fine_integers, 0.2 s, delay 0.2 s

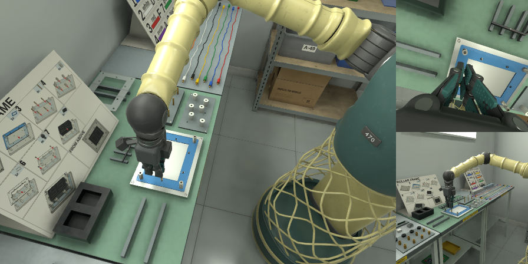R 792 -145 933, 0 0 -100, -54 -84 0, 5. Base. Camera 843 234 1568, -26 -57 -77, -94 34 6
79181,-14461,93321,30132,-8830,-19,466,0,0,0

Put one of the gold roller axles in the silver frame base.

79163,-14545,93060,30133,-8826,-5,0,28,0,-1
